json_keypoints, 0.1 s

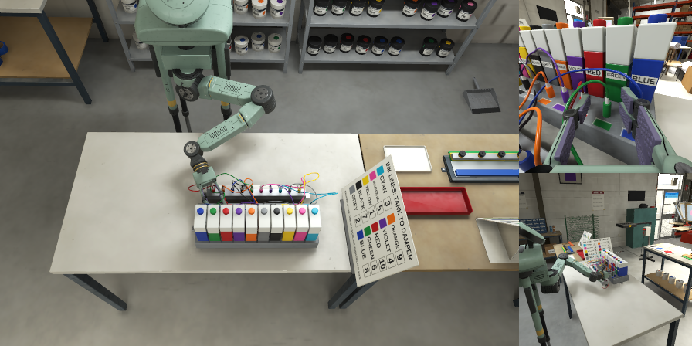R 789 120 93, 90 38 -20, 39 -92 0, 49. Base. Camera 1438 231 1434, -51 4 -86, 4 100 3
{"arm": {"points": [680.2, 74.1, 117.0, 775.1, 151.5, 92.6, 802.0, 87.5, 92.6]}, "base": [0.0, 0.0, 0.000]}

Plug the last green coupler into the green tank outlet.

{"arm": {"points": [674.1, 70.0, 120.3, 769.2, 147.1, 95.2, 796.0, 82.7, 95.9]}, "base": [0.1, 0.0, 0.000]}
